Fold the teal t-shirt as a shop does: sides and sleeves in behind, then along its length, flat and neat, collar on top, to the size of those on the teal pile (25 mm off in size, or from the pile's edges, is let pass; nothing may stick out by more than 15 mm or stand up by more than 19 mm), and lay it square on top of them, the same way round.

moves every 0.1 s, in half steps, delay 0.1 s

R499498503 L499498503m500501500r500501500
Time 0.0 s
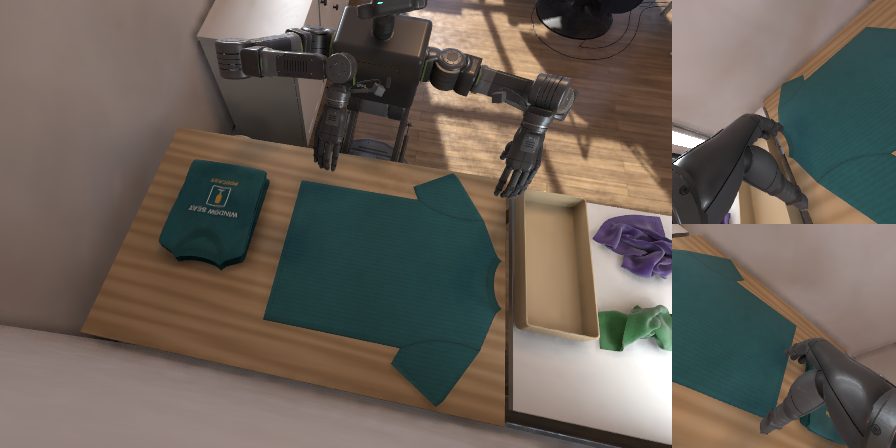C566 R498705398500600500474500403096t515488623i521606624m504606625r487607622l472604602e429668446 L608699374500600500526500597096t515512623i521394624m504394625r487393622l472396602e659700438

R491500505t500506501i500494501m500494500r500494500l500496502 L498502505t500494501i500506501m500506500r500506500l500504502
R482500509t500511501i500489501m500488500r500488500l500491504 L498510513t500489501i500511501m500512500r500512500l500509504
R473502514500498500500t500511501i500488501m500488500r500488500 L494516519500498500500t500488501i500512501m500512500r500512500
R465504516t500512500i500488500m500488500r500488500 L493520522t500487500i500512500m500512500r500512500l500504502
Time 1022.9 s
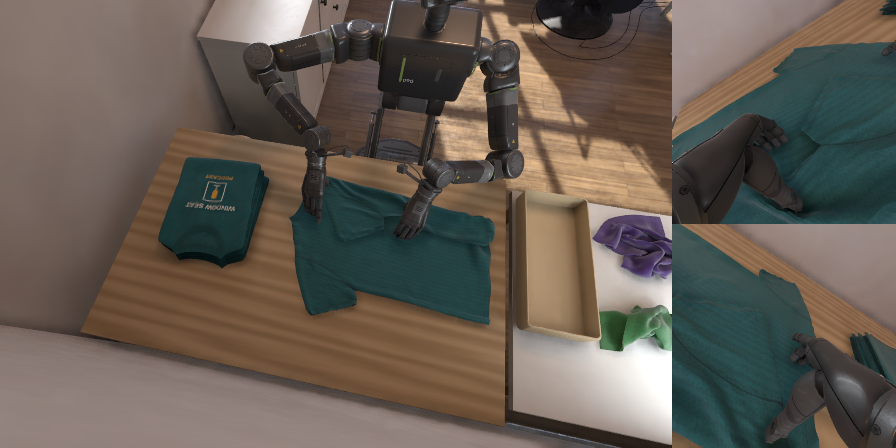C566 R487764388515599496474500403096t506483620i525635606m505602625r487603622l473601604e437698475 L550764366479598507533500594076t508511623i521420625m504420625r488419621l473418609e637746413

R502480504 L504482503503500501500
R501468502 L503470501
R501462502 L501462502
R503464501 L501464502
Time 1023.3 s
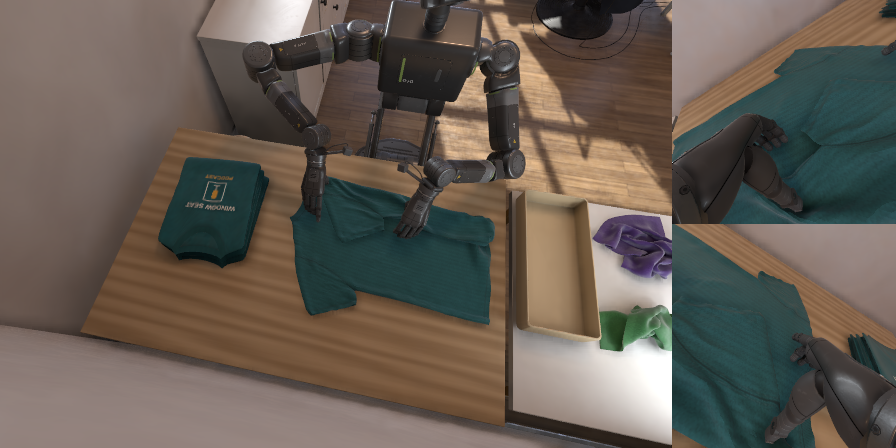C566 R487761389515599496474501403096t506483620i525635606m504603625r487603622l473601604e437696475 L550761366479597508533499594077t507511622i521420625m504419626r488419621l473418609e637744412

R504472503 L501472502
R503482501 L501484502
hold
hold
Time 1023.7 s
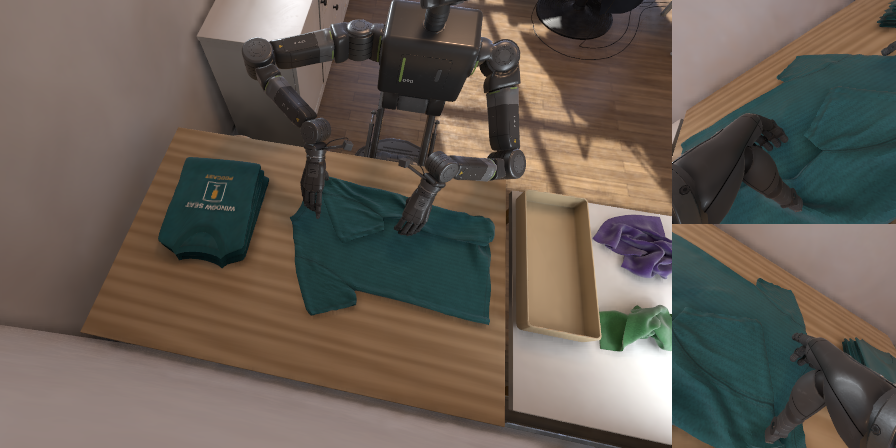C566 R487755389515599496474501403096t506483620i525635606m504603625r487603622l473601604e437695476 L550755367479597508533499594077t507511622i521420625m504419626r488419621l473418609e636741410

hold
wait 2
R501492502501498502500t509515504i496460519m500495500r500496500l500495502 L512486493499500498500t508491502i500505500m500505500r500505500l500504500
R500484500499496503500t509521504i496454519m500489500r500490500l500490504 L522474486497500495500t508485502
R498478501500496504500t507520503i497461513m500488500r500489500l500489504 L530466480496500493500t506486501i500505500m500505500r500505500
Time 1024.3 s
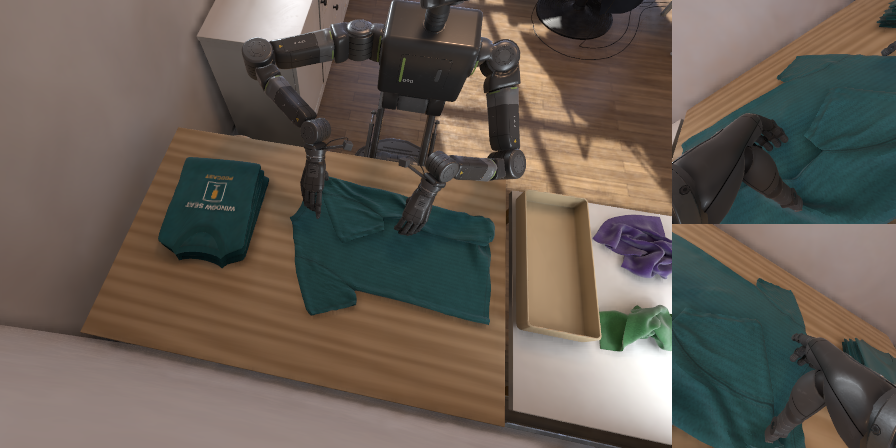C566 R486754388515599497475501403096t511490623i523615619m504600625r487600622l473596606e437694476 L551753365480598508533499594069t511506624i521422625m504422626r488421621l473420609e637739409

R498476501500496504500t502514501i499480502m499488500r500489500l499489502 L535466477498500492500t502489500i500504500m500505500r500505500l499504500
R498472501500494504500t500510500i500486500m499488500r500489500l499491500 L541460474495500491500t500489500i500503500
R498472501500494504500t500508500i500488500m500488500r500489500l499493499 L545460474495500491500t500487500r500502500
R496470502501492506500t500507500i500489500m500488500r500489500l500493499 L549458474495500491500t500487500l500501500
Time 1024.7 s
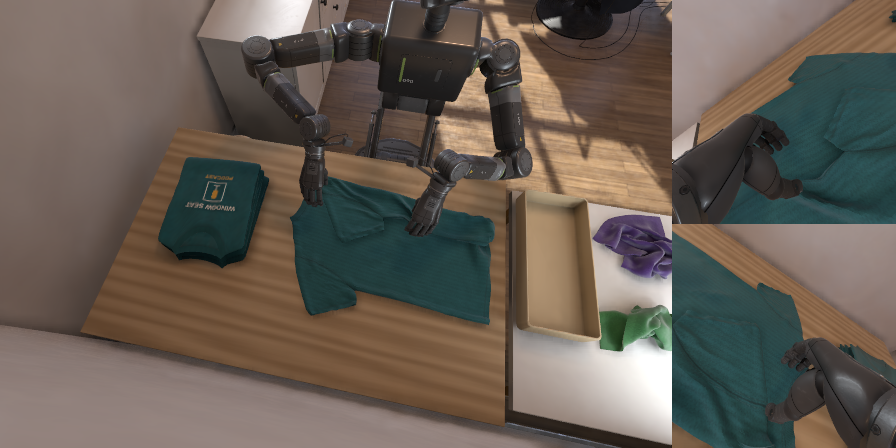C566 R486750388512599497478500402062t515508625i521584625m504586625r487587622l473582610e437693477 L558747361486599506533500594050t515492624i521427625m504427626r488427621l472424609e639735407

R496468502501492506500t500509500i500495500m500495500r500489500l500497500 L555460475497500490500t500496500i500503500
R496464502501492506500t500509500i500496500m500495500r500495500l500497500 L560460477497500490500t501489498i500507499m500503499
R497464504501492506500t500503500i500497500m500498500r500496499e501482502 L563462478497500495500t500497500i500499500m499500500
R497466504501492506500t501513498i500490499m500493499 L567464478497502495500i500497500
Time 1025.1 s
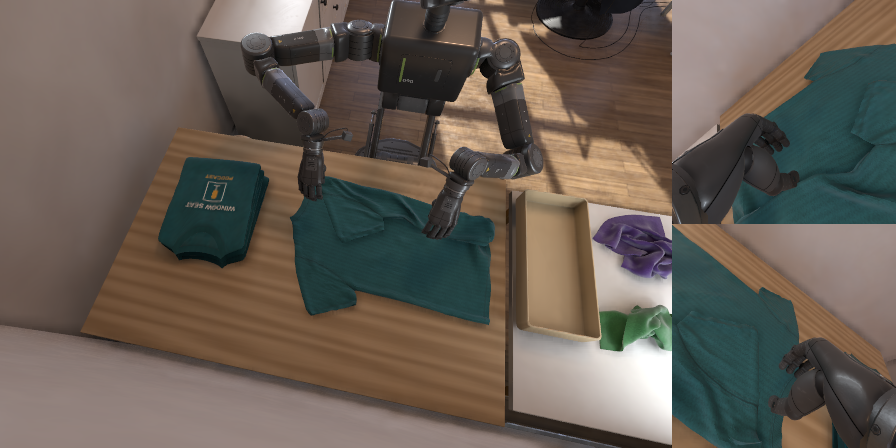C566 R484743388508600498484500401041t515518624i521574625m504576625r487574622l472576609e437691477 L569739355492600503533500594036t515481624i521430625m504429625r488427621l472425609e644729405

R498466505500490504500t501500500i500500501m500499500r500499500 L569466477
R498466505500490504500t501511498i500496499m500497499 L569468477498502496500m500499500e541474505
R497468506500490504500t499496500i500504500m500501500 L567472481498502496500
R498468508500490504500 L565472482498502496500
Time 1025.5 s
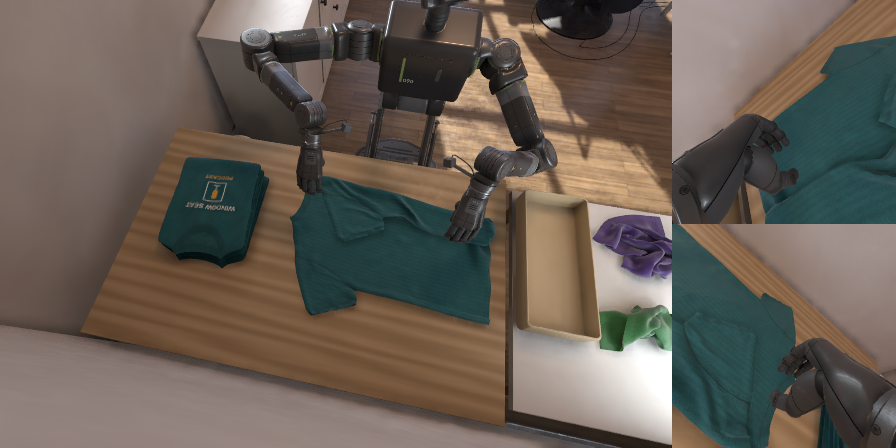C566 R483736389504600499491500400031t516525624i521570625m504572625r487573622l472575609e437688479 L584732350496600502534500594036t515479624i521428625m504428625r488427621l472425609e653724406

R498470508500492504500t499494501 L563476482498502496500
R499474507502492504500 L558480485498500496500
R499476507501492502500 L553484485498500496500
R499478507499494503500 L546488489500502496500
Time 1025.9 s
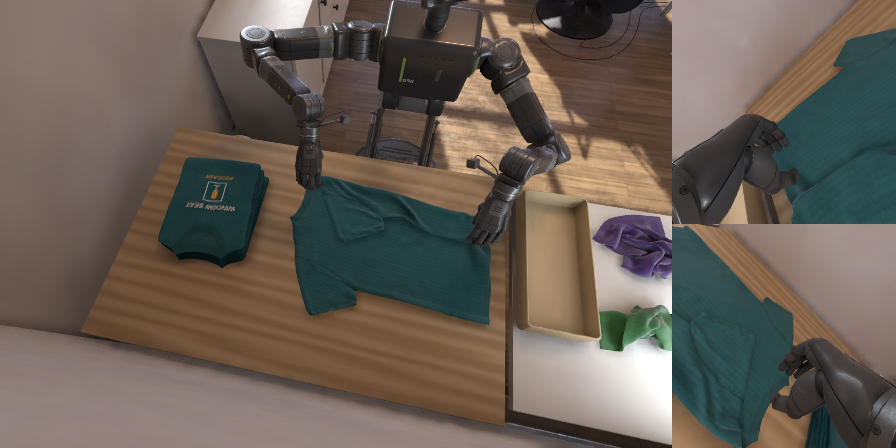C566 R483731391502600500498500400035t515521624i521572625m504572625r487573622l472575609e437687480 L597727346498600500535501594036t515479624i521427625m504428625r488427621l472425609e660721408

R499482507499496503500 L540490490
L523492497
L509496500
hold
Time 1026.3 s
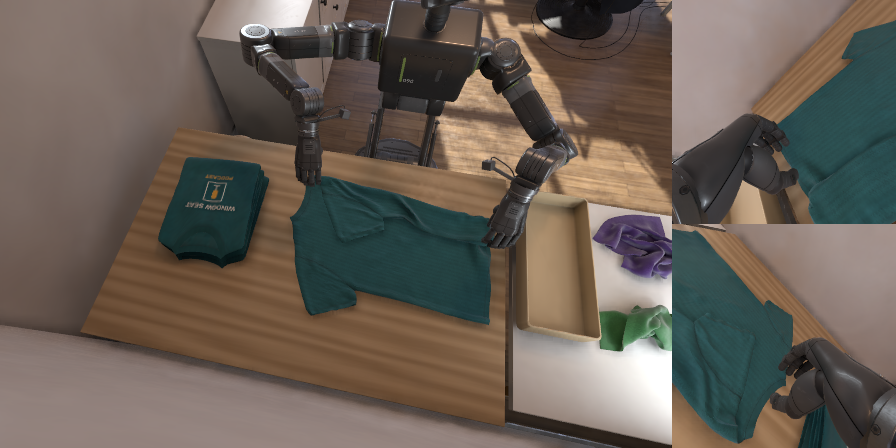C566 R482727392500600500501500400036t515521624i521572625m504572625r487573622l472575609e436686481 L605725343500600500536500593036t515479624i521427625m504428625r488427621l472425609e664719409

hold
L499498503
L497498504
L495498507 B502502501
L491498509 B504503502
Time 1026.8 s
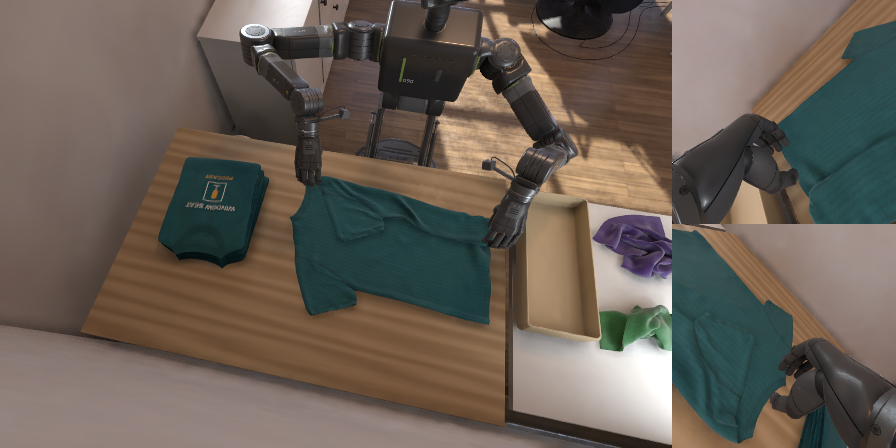C566 R482727391500600500501500400036t515521624i521572625m504572625r487573622l472575609e436686481 L605725343500600500536500593036t515479624i521427625m504428625r488427621l472425609e664719409

L489500510500502500500 B505504503
L486500512 B506505504
L482498517 B507507505
R502496504 L478498518500502500500 B508508505
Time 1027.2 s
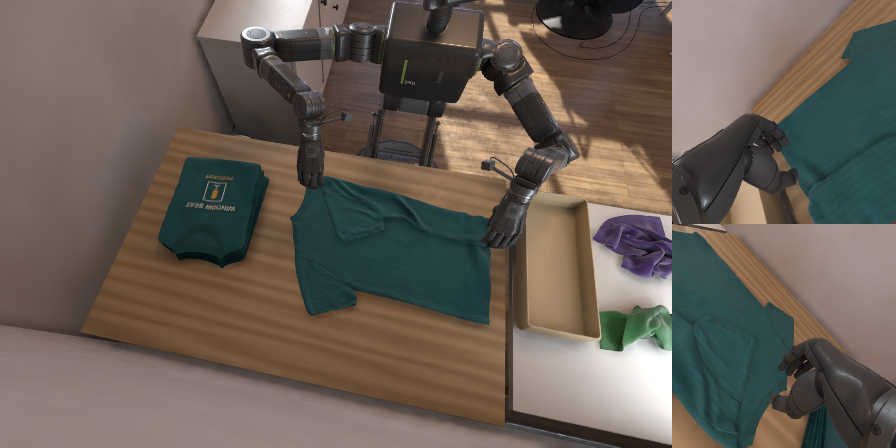C566 R484728388500600500502500400036t515521624i521572625m504572625r487573622l472575609e438686477 L605725343500600500536500593036t515479624i521427625m504428625r488427621l472425609e665719407

L476498519 B508508506
L473498521500504500500 B509509506
L471496522 B511510507
L470498525500502500500 B512511507
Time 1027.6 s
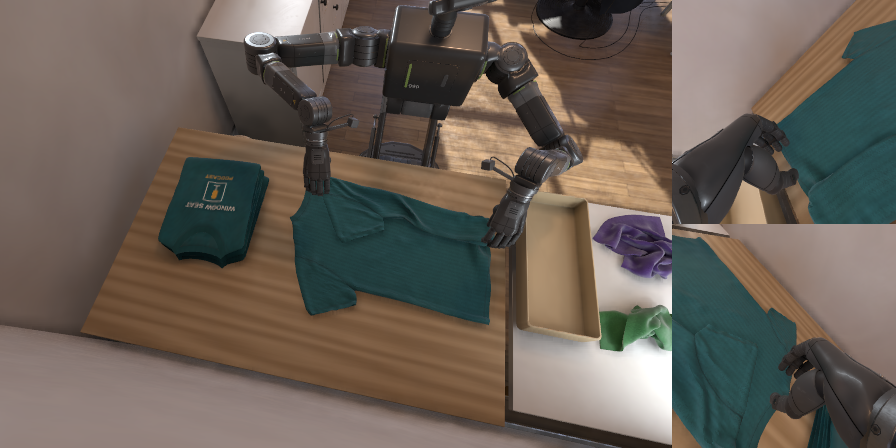C566 R489727383500600500503500400036t515521624i521572625m504572625r487573622l472575609e441686471 L605725343500600500536500593036t515479624i521427625m504428625r488427621l472425609e667720404

L469500523498504501500 B511511508
L467500527 B511511508
L468496528500504500500 B512511508
L467496527 B512511507
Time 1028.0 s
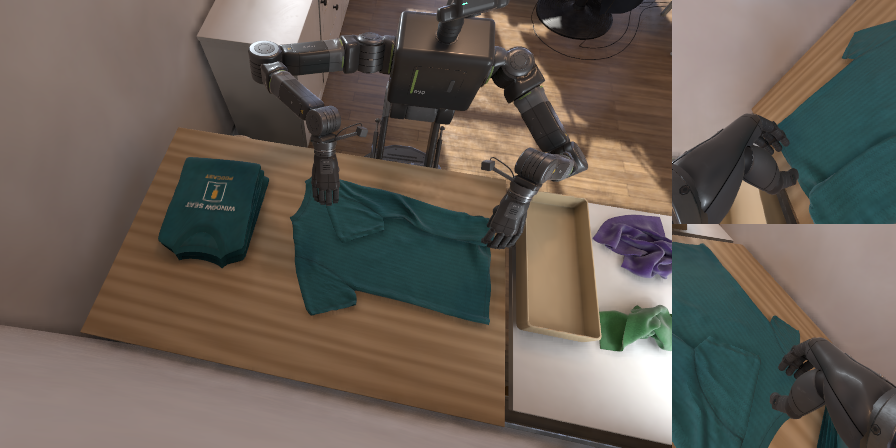C566 R497727374500600500506500400036t515521624i521572625m504572625r487573622l472575609e447686460 L605725343500600499536501593036t515479624i521427625m504428625r488427621l472425609e671721398

L467498524 B512511507
L470498525501502502500 B511510507
L470498525500504500500 B511510507
L472498524500504500500 B510510507
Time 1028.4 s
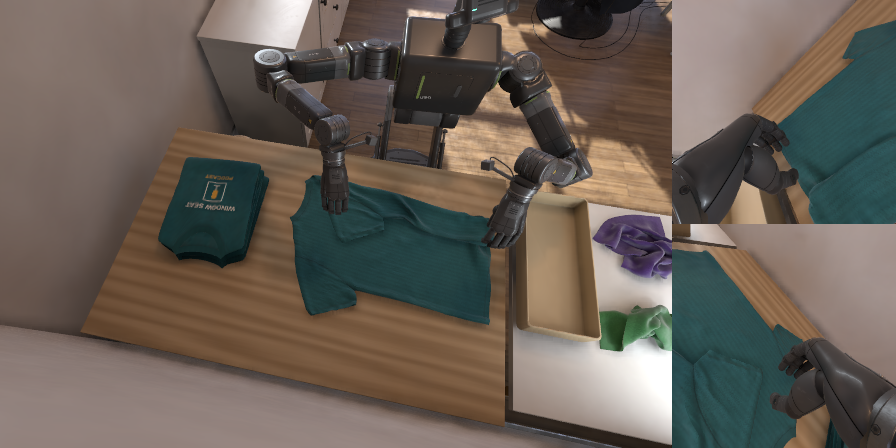C566 R503727366500600500508500400036t515521624i521572625m504572625r487573622l472575609e451686451 L605725343500600500536500593036t515479624i521427625m504428625r488427621l472425609e672722392

L474496523 B510509507
L476498519500502500500 B509508506
L477498517500502500500 B508507505
L482498517500502500500e493496495 B507507504
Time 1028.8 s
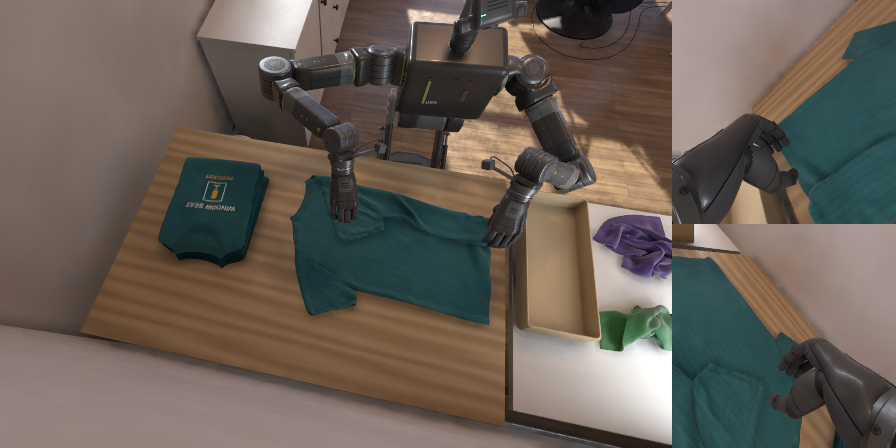C566 R508727361500600500510500400036t515521624i521572625m504572625r487573622l472575609e454686446 L605725343500600499536500593036t515479624i521427625m504428625r488427621l472425609e674722389

L485498515500502500500 B506506504
L489498510 B504504503
L493498508 B503503502
L495496507500502500500
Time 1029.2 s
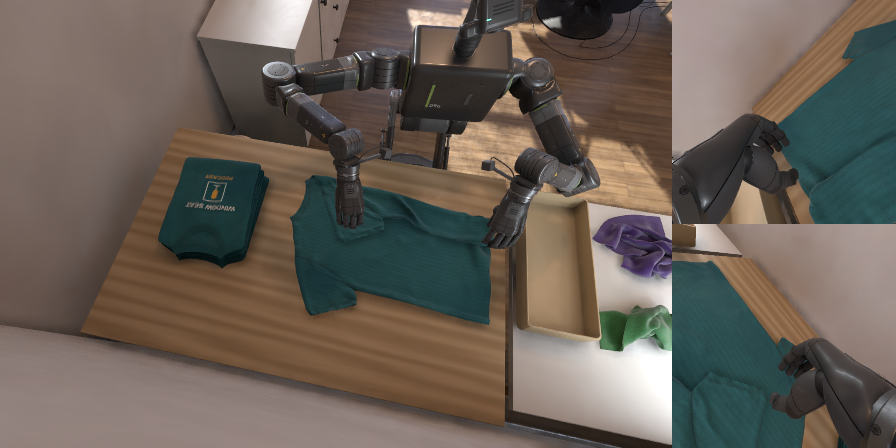C566 R511727357500600500511500401036t515521624i521572625m504572625r487573622l472575609e457686442 L605725343500600500536500593036t515479624i521427625m504428625r488427621l472425609e675722386

hold
L501498502
hold
hold
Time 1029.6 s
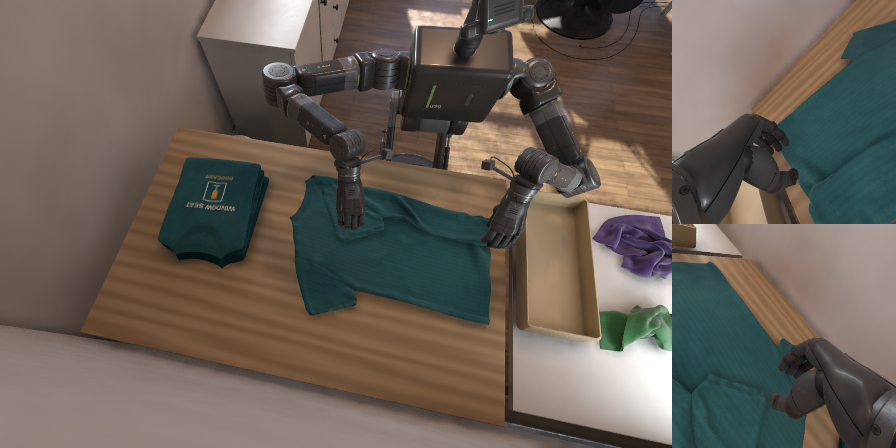C566 R512727357500600500511500401036t515521624i521572625m504572625r487573622l472575609e457686441 L605725343500600500537500593036t515479624i521427625m504428625r488427621l472425609e675722386

hold
R499498489i500501500r500498500l500498500 L503498489t500496500i500503500m500504500r500503500l500503500
R494498476t501506499i500499500m500499500 L506498477500498500500i500504500r500504500l500504500
R494498467500498500500t500502500 L508500468t500499500i500499500m500501500
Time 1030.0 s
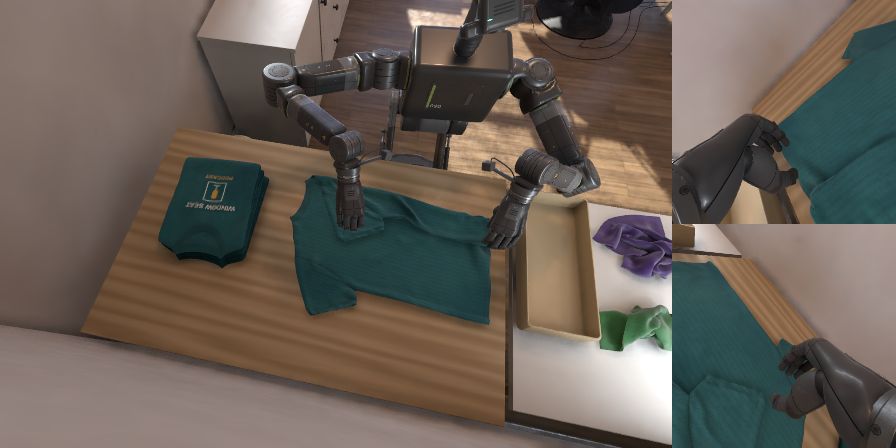C566 R511727354500600500511500401035t515522624i521572625m504572625r487572622l472574609e458686439 L605725341500600500536500593031t515476624i521430625m504431625r488430621l472427609e675721385

R494500463t501505499 L509502466500498500500t500493499i500502500m500502500
R490502460t501510498i500495499m500497499 L509504461t500499500m500501500
R488504456t500501500i500500501m500500501 L510506459498498501500t500496499
R488504452498498501500t500503500i500498500m500499500 L510508454498496501500t500502500
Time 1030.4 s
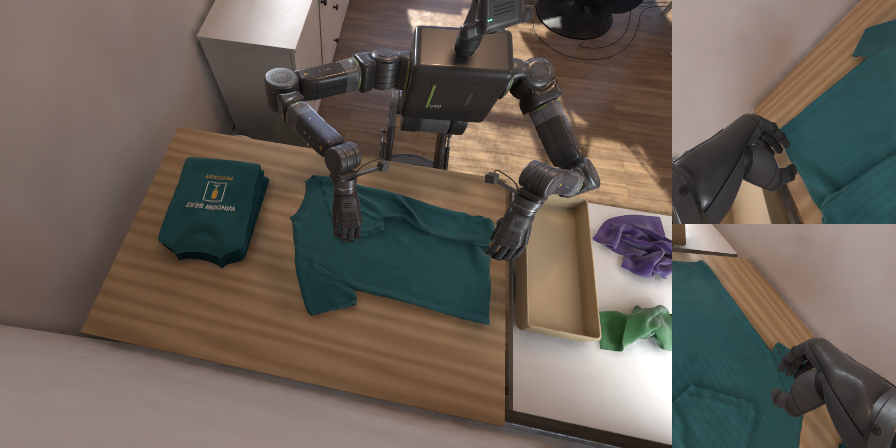C566 R509728346500600500512500401025t516530623i521569625m504570624r487571622l472573609e459686435 L606726333500600500535500594026t515473624i521431625m504432625r488431621l472429609e674721385

R489506449t499493502i500502501m500501501 L509510452
R488508447500498500500e520496465 L508512451500496500500
R487510446500498500500i500501500 L508514451
R485510447498498501500t500498500 L506514452498496501500
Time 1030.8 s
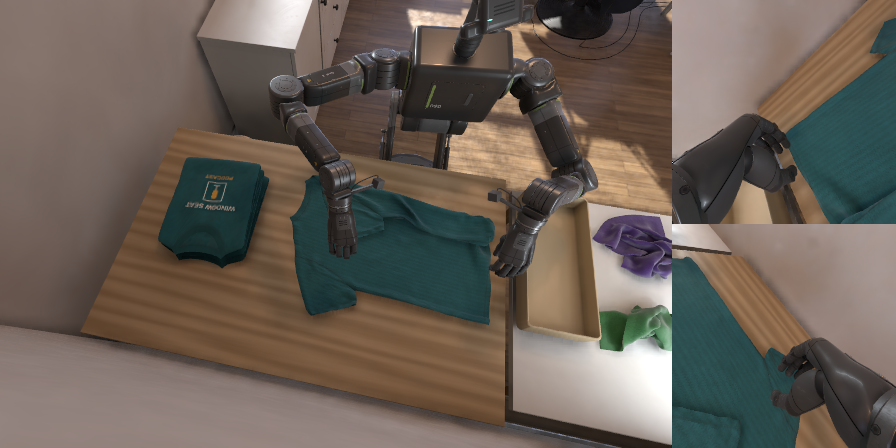C566 R506730335500600501514500401031t515524625i521570626m504571626r487571622l472573609e463686428 L608729322500600500532499595027t515474624i521432625m504432625r488431621l472429609e672720384

R485512447498498501500 L506516452498496501500
R486514448498498501500 L504516452498496501500
R487516450498496501500 L503518453
R486520453500496500500 L504522457499498498500
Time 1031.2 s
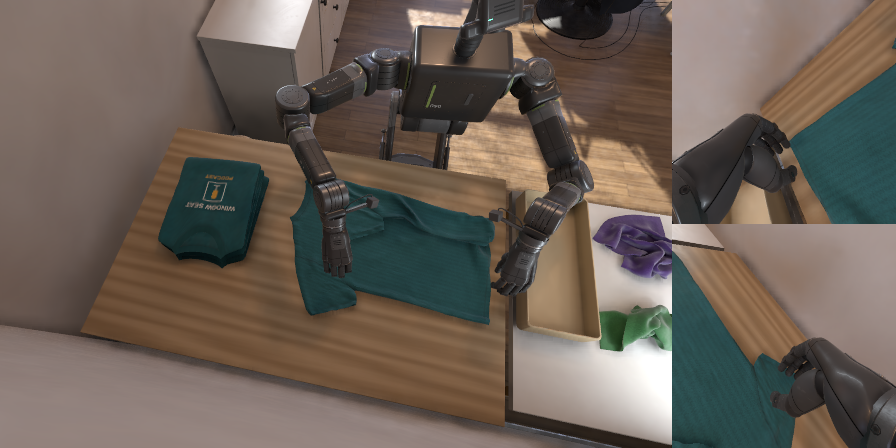C566 R502734323500600500516500401032t515523624i521570625m504571626r487571622l472573609e468687421 L608733311500600500530500595028t515474624i521432625m504432625r488431621l472429609e668720383

R486520456 L504524460499496498500
R486522460498498501500 L501526463
R485524463498496501500 L502526465498498501500
R486524469e525512471 L500524470498498501500
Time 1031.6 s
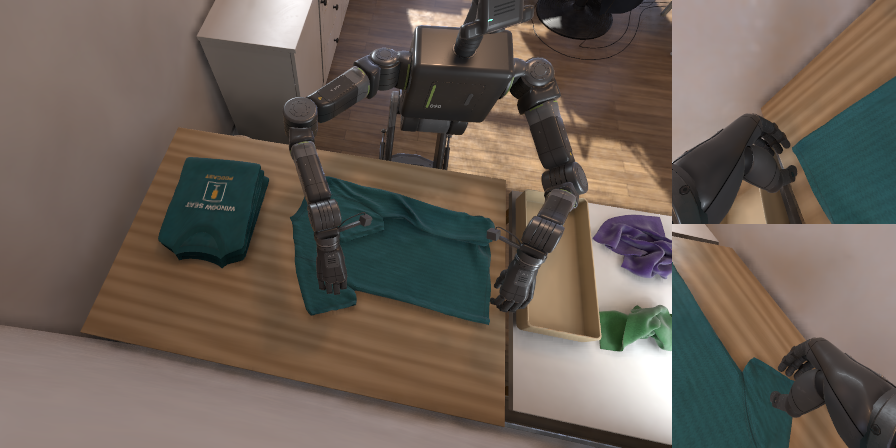C566 R499739313500600500518500402032t515523624i521570625m504571626r487571622l472573609e473691413 L608739302501600500528500596028t515474624i521432625m504432625r488431621l472429609e664719381

R488522473500498500500 L502524474
R489516474498498501500 L499522478500498500500
R491514480498498501500 L500516482
R497508490 L500508491
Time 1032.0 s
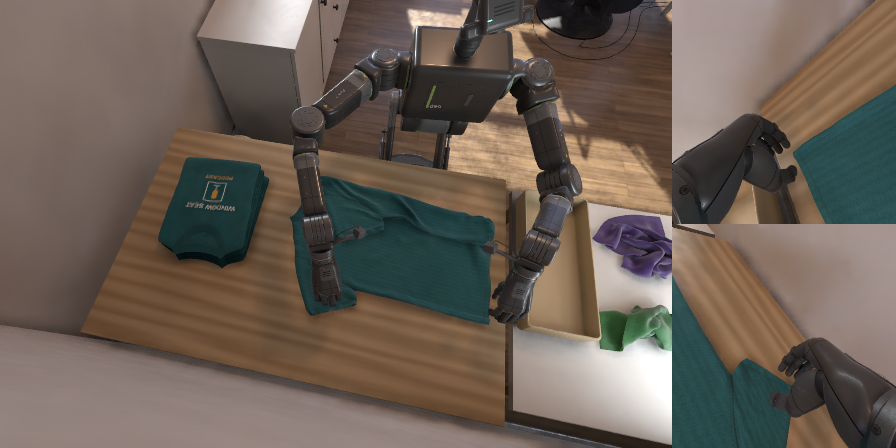C566 R496744306500600500520500402032t515523624i521570625m504571626r487571622l472573609e478693408 L608744296501600500527499596028t515474624i521432625m504432625r488431621l472429609e660720380

hold
hold
hold
hold
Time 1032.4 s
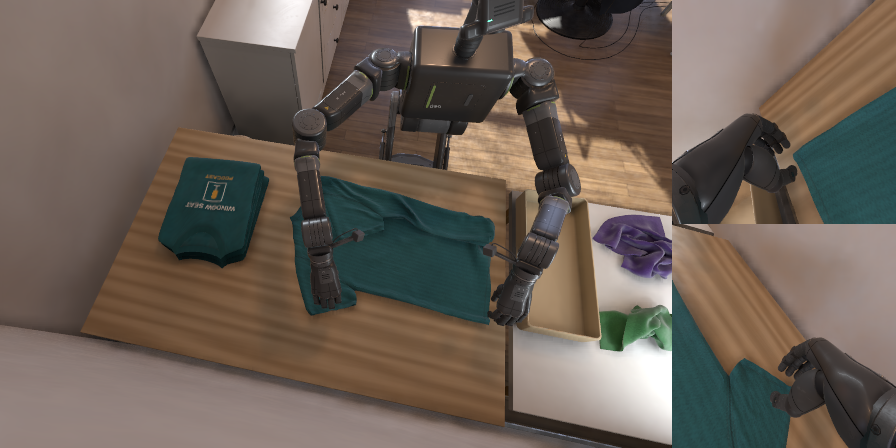C566 R496745306500600500520500402032t515523624i521570625m504571626r487571622l472573609e479694407 L608745295501600500527500596028t515474624i521432625m504432625r488431621l472429609e659720380

hold
R504502498 L501502497
R505508493 L500506491
R508512489 L499510489498498501500
R506514490 L498514488
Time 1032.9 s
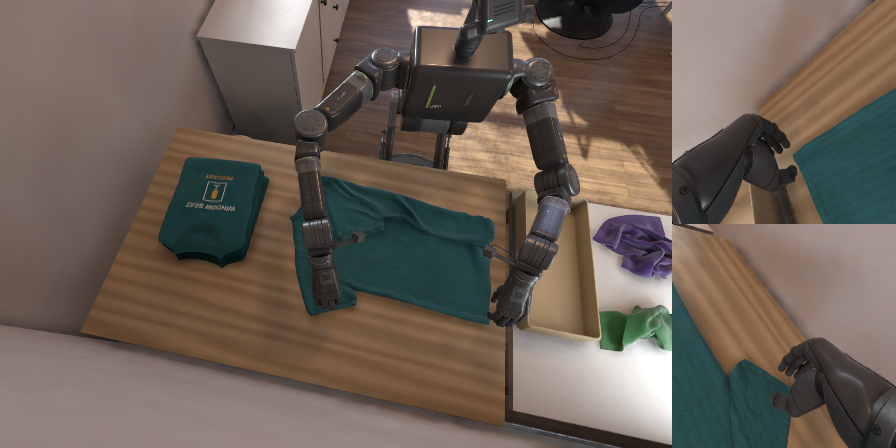C566 R496746305500600500520500402032t515523624i521570625m504571626r487571622l472573609e480695406 L608746294501600500527500596028t515474624i521432625m504432625r488431621l472429609e658719380

R508516489 L498516488
R507516487 L498516488
R506518490 L498518488
R507520492 L498522488
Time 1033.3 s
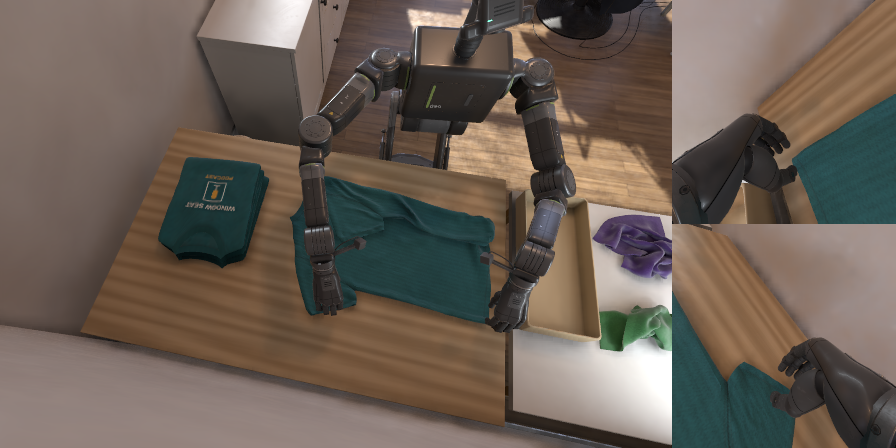C566 R497750302500600500520500402032t515523624i521570625m504571626r487571622l472573609e484697403 L607750291500600500526500597028t515474624i521432625m504432625r488431621l472429609e655720380

R505522493 L497522490500498500500
R505522493 L499522494
R504522498 L501522497
R503520501 L502524499
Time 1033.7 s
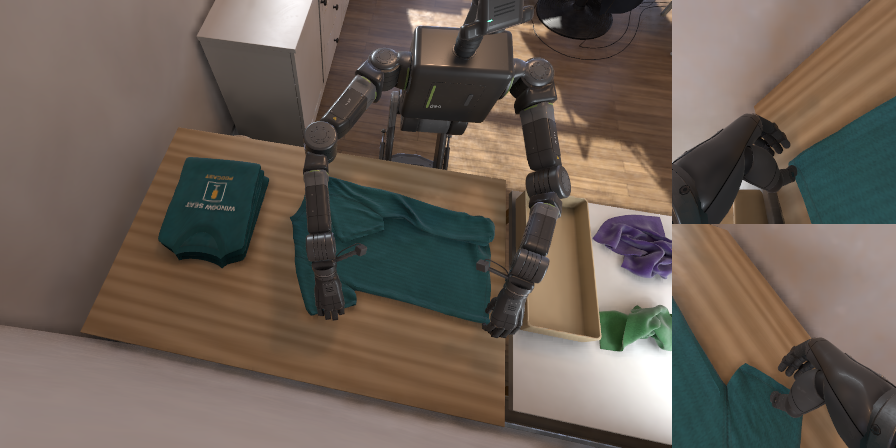C566 R498756299500600500520500402032t515523624i521570625m504571626r487571622l472573609e488701400 L607756288500600500525500597028t515474624i521432625m504432625r488431621l472429609e651721379

R501522502 L501524502
R502522504 L501522502
R504520503 L502520504
R502516504 L502518504
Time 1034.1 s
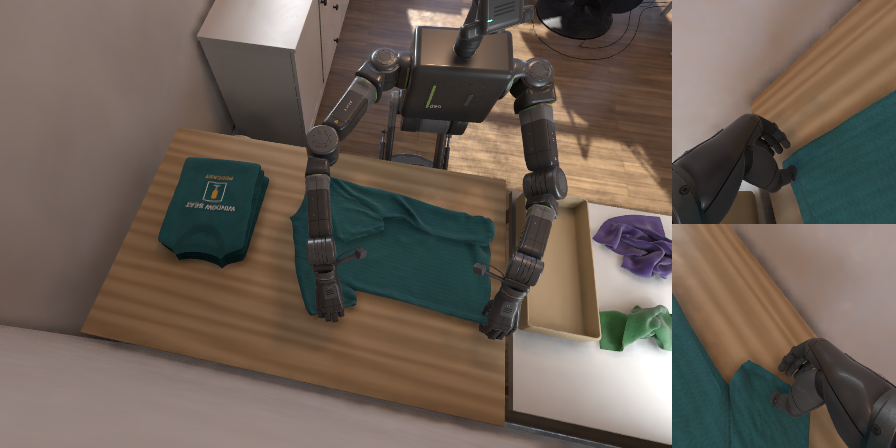C566 R498761299500600500520500402032t515523624i521570625m504571626r487571622l472573609e488704400 L606761288500600500525500597028t515474624i521432625m504432625r488431621l472429609e651722380

R502514504 L502516504
R501510502 L501512502
L501506502
R502502504
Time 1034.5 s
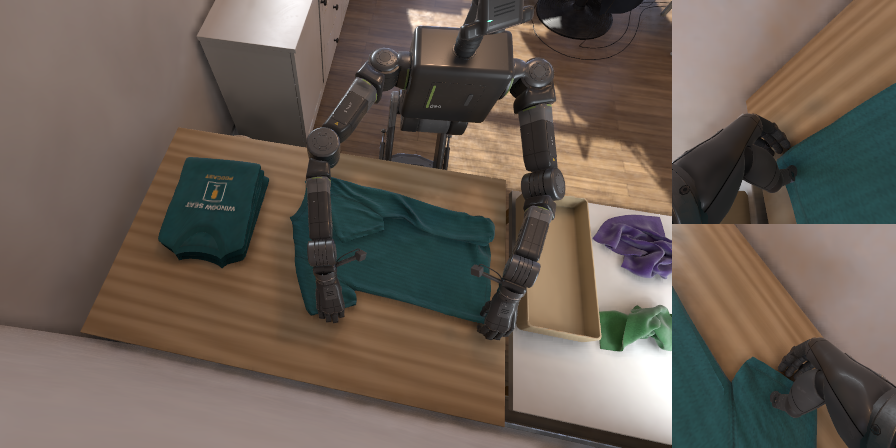C566 R498764299500600500520500402033t515523624i521570625m504571626r487571622l472573609e489706400 L606764288500600500525500597028t515474624i521432625m504432625r488431621l472429609e650724380

hold
Lt500501501
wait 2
R502502504t500503500i500498500m500497500r500497500l500497500 L502502504t500498500i500502500m500503500r500502500l500503500
R501502506t500505500i500495500m500494500r500494500l500495500 L503504505t500495500i500504500m500505500r500504500l500505500
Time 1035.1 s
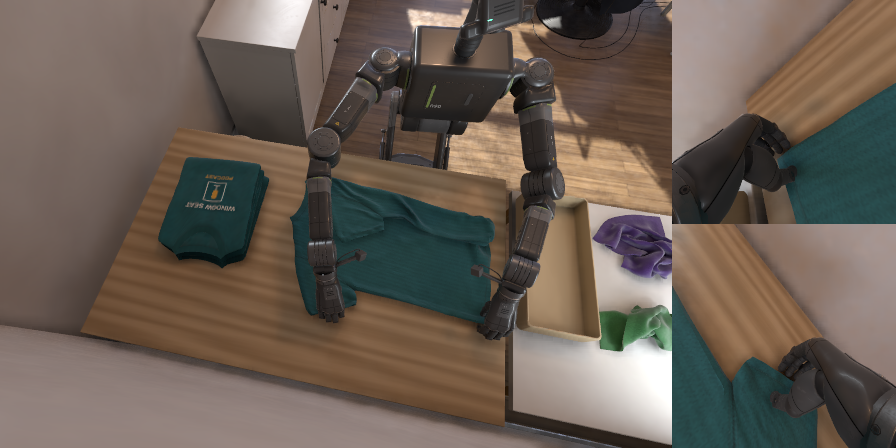C566 R498764299500600500520500402032t515523624i521570625m504571626r487571622l472573609e489706400 L606764288500600500525500597028t515474625i521432625m504432625r488431621l472429609e650724380

R499502507l500495500 L504504507t500495500m500505500r500504500l500505500
R499502507t500505500i500495500m500494500r500494500l500495500 L506504506t501495500i500504500m500505500r500504500l500506500
Rt500505500i500495500m500494500r500494500l500495500 L505504504t501495500i500504500m500505500r500504500l500506500
R501504506i500495500m500494500r500494500l500494500 L505504504t501495500i500504500m500505500r500504500l500506500
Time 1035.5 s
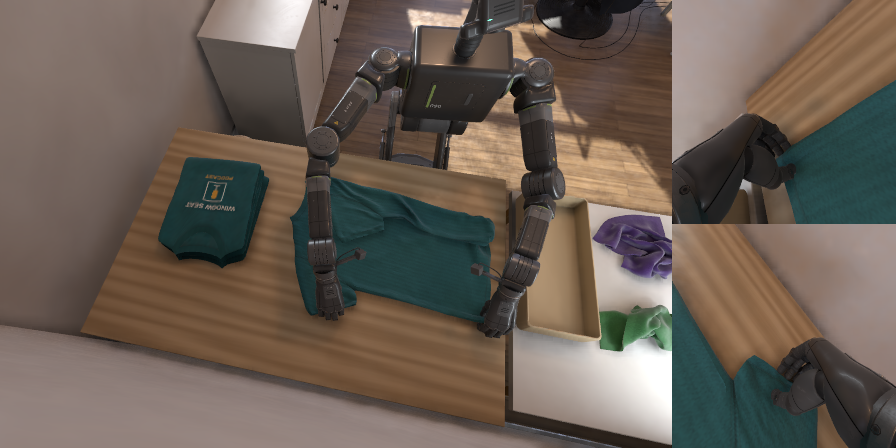C566 R498764300500600500520500402023t515527624i521565625m504564626r487565622l472568609e488706400 L607764289500600500525500597019t514470625i521436625m504438625r488435621l472434609e651724381

R501504506t500505500i500495500m500494500r500494500l500494500 L503504505t500495500i500504500m500506500r500504500l500506500
R501504506t500505500i500495500m500494500r500494500l500494500e496494502 L504504507t500494500i500504500m500506500r500504500l500506500
R501504506t501505500i500495500m500494500r500494500l501494500 Lt500494499i500504500m500506499r500504500l500506500
R501504506t501505500i500495500m500494500r500494500l501494500 L503504505t500494499i500505500m500506499r500504500l500506500
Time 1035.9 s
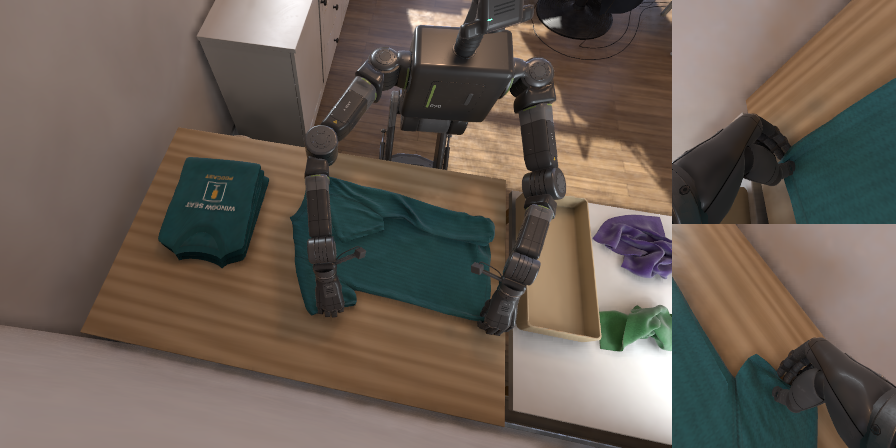C566 R498764301500600500520500402011t514531625i521559625m504557626r487557622l472560609e487705401 L607764290500600500525500597009t515466625i521441625m504444626r488440621l472442610e652725381

R499504507t501506500i500495500m500494500r500494500l500494500 L503504505t500494500i500505500m500506500r500505500l500506500
R499504507t501506500i500494500m500494500r500494500l500494500 L503504505i500505500m500505500r500505500l500505500
R501504506t500507499i500494499m500495499r500495499l500494500 L505504504t501494500i500506500m500505500r500505500
R501504506t500504499i500493498 Li500507499r500505500
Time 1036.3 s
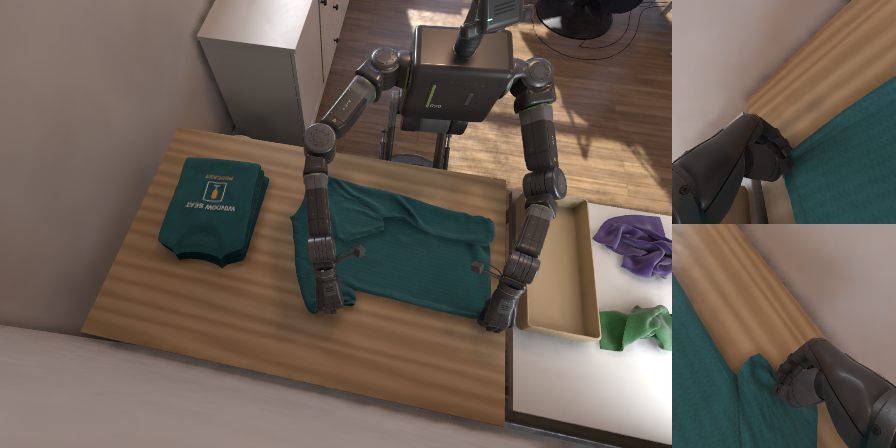C566 R497764302500600500520500402002t515536625i521554626m504551627r487550622l472553610e486704402 L607764290500600500525500597001t514462625i521444626m503449626r488446622l472449610e653726381

Rt502516495i499491497m501493497 Lt501496499i500509498m501503499r500505500
Rt504529487i498484493m501489494 Lt502482494i499511496m501507496r500504500
Rt505539480i497479490m502486493 Lt504468486i498518492m502511494
Lt506457478i497522490m502514492
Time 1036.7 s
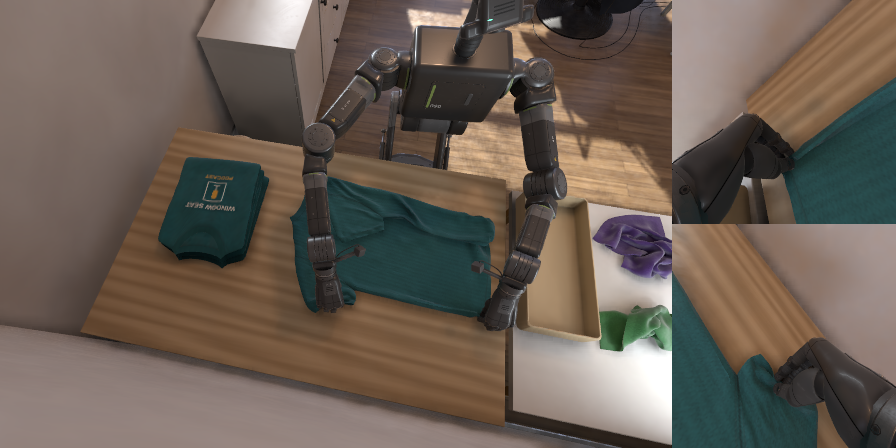C566 R497764302500600500520500402000t515537625i521552626m503549627r487547621l472549610e485704402 L607764290500600499525500597000t514463626i522448626m503449627r488452622l472451610e653726381

Ri498479490m503489494 Li498521490
hold
hold
Rm501488493 Li498523489
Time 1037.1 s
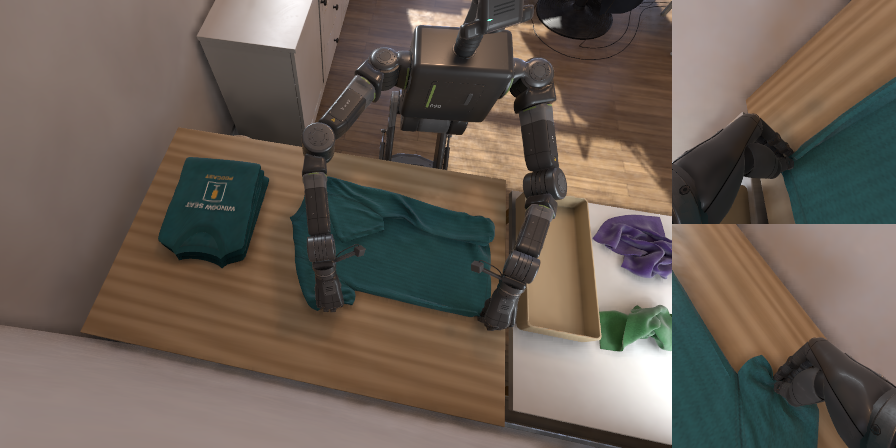C566 R497764302500600500520500402000t515538625i521551626m504548626r487547621l472548610e485704403 L607764291500600500525500597000t514461626i521447626m502449627r488453622l472451610e653726381

hold
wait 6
R502496504 L504500503
R502488504 L504494503e505492497
R502478504500502500500 L504488503
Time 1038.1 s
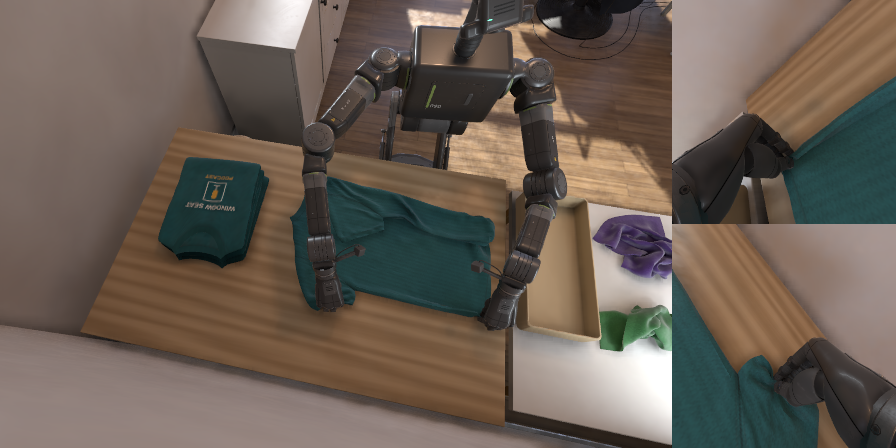C566 R497764302500600500520500402000t515539625i521551626m503548626r487547621l472548610e485704403 L607764291500600500525500597000t514461626i521447626m502449627r488453622l472451610e653726381

R501468506 L503480505
R502464508500502500500 L501476506
R503464510500502500500 L501474506
R503466510500504500500 L501476506
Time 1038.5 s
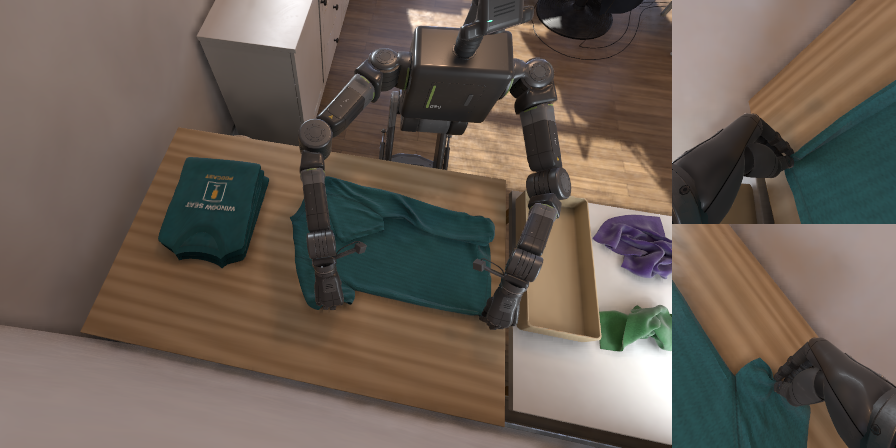C566 R498758303500600500519500402000t515539625i521551626m503548626r487547621l472548610e483701404 L607760291500600500525500597000t515460625i521447627m502449627r488453622l472451610e655724381

R504466512500506500500 L504478507
R506468515500506500500 L506480511
R507468517500504500500 L505480513
R506472520500504500500 L505480513
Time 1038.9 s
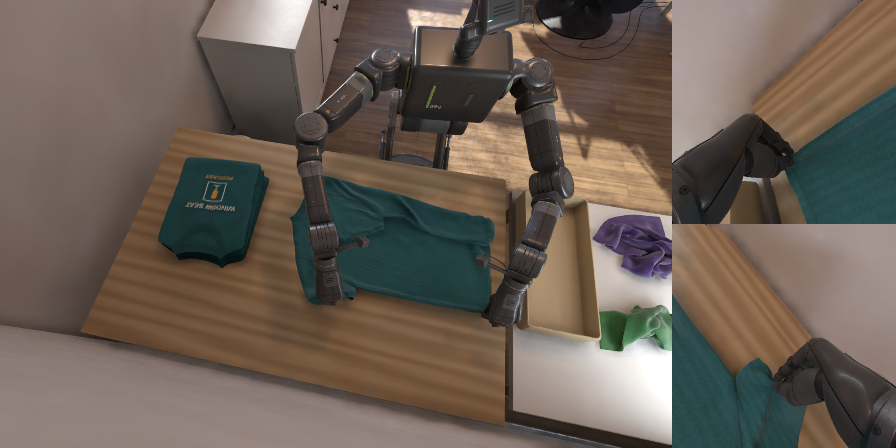C566 R498751305500600500515500401000t515539625i521551626m503548626r487547621l472548610e480697406 L607756293500600500525500597000t515460625i521447627m502449627r488453622l472451610e656723381

R508474519500504500500 L505484513
R507478517500504500500 L504486512
R505482513500504500500 L504490512
L504492507
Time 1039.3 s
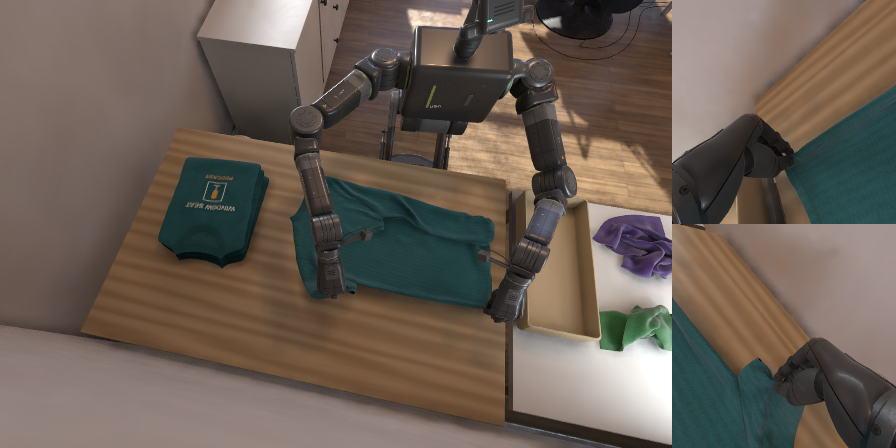C566 R499746309500600500512500401000t515539625i521551626m503548626r487547621l472548610e476694409 L608753295500600500525500597000t515460625i521447627m502449627r488453622l472451610e659723381

R502496504
hold
hold
hold
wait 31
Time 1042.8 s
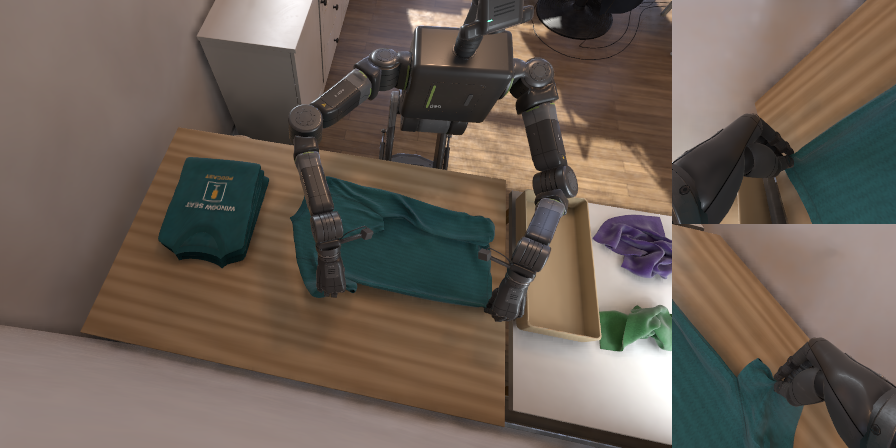C566 R499746309500600500511500401000t515539625i521551626m503548626r487547621l472548610e476694410 L608753295500600500525500597000t515460625i521447627m502449627r488453622l472451610e659723381

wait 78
R503494505 L502496504
R507480517500504500500e493484508 L503490510
R509466529500510500500e486472516 L506482515
R512460535500512500500 L506478520
R512462535500512500500 L507480521
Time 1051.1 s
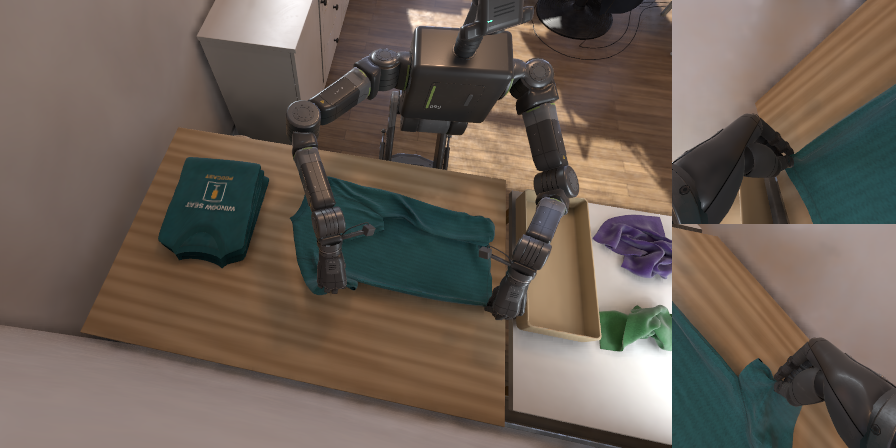C566 R500742313500600500507500400000t515539625i521551626m503548626r487547621l472548610e473689413 L609750297500600500525500597000t515460625i521447627m502450627r488453622l472451610e661723382

R512468535501512502500 L509484520
R512470536501512502500 L507484517
R513472538500512500500 L506486520
R512476539500514500500 L507486521
